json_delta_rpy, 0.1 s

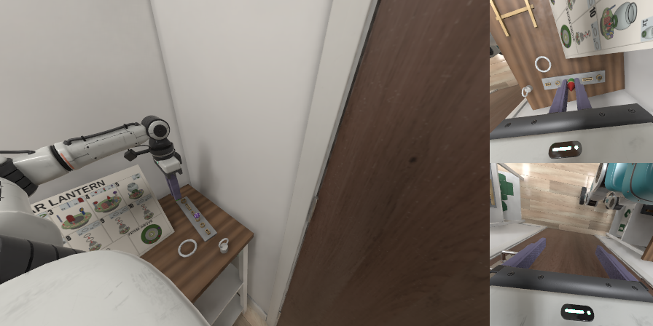R 295 -304 376, 0 0 -100, 0 100 0, 128. L 322 547 169, 1 1 -100, 14 99 1, 18. Base. Head 40 32. Camera 139 58 590, 65 55 -53, 64 -77 0

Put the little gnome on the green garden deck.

{"left": {"position": {"x": -5.8, "y": -9.8, "z": -1.9}, "rotation": {"roll": 0.2, "pitch": 0.0, "yaw": 7.9}, "grip": 0.00}}
